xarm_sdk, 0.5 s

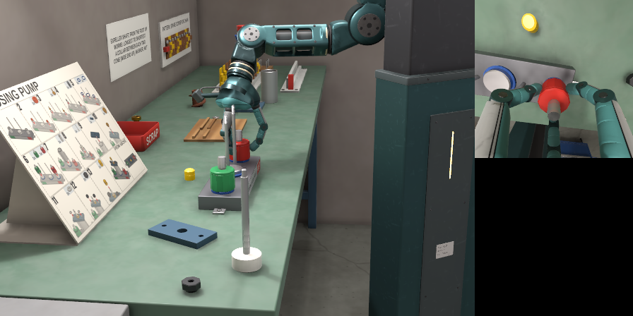R 161 327 66, 0 0 -100, 60 -80 0, 45, tips 0 -31 152, 27 16 152, -26 15 152. Base. Camera -1168 889 477, 88 -37 -29, -39 -92 -3
arm.set_servo_cartesian([161.2, 327.2, 66.1, -179.9, -0.1, 37.0])
arm.set_gripper_position(258)
arm.move_thumb(0.0, -30.8, 152.2)
arm.move_index(27.1, 15.6, 151.9)
arm.move_middle(-26.1, 15.1, 151.9)
base.move(0.0, 0.0, 0.0)

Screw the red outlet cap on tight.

arm.set_servo_cartesian([161.4, 327.5, 67.0, -179.9, 0.1, 20.0])
arm.set_gripper_position(162)
arm.move_thumb(0.0, -15.1, 146.6)
arm.move_index(8.7, 5.0, 144.2)
arm.move_middle(-8.9, 5.5, 144.6)
base.move(-0.1, 0.0, 0.0)
